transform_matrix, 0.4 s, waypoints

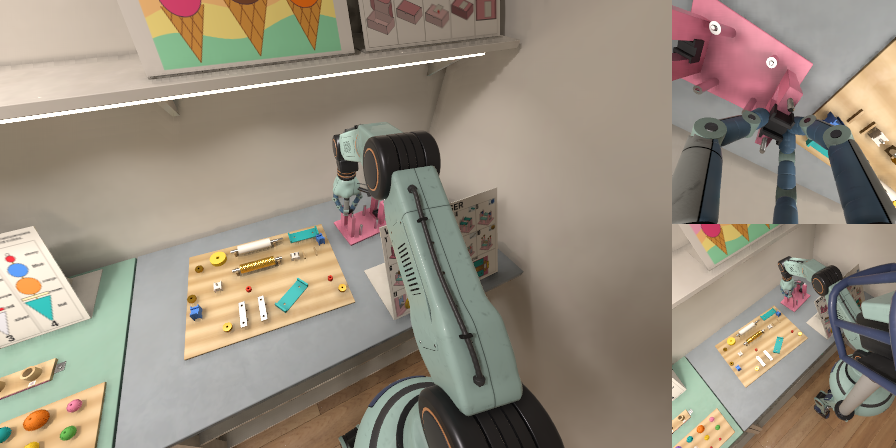R 635 -126 128, -1 -2 -100, -10 99 -2, 15, tips 0 -25 147, 7 8 146, -7 8 146. Base. Camera 41 177 754, 63 -28 -72, -40 -91 0
matrix: -0.995 -0.102 -0.011 0.635 -0.102 0.995 -0.018 -0.126 0.013 -0.017 -1.000 0.128; gripper: 0.015; thumb: 0.000 -0.025 0.147; index: 0.007 0.008 0.146; middle: -0.007 0.008 0.146
base: 0.000 0.000 0.000

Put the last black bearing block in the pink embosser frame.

matrix: -0.995 -0.102 -0.011 0.635 -0.102 0.995 -0.018 -0.126 0.012 -0.017 -1.000 0.112; gripper: 0.000; thumb: 0.000 -0.014 0.143; index: 0.006 0.002 0.144; middle: -0.005 0.001 0.144
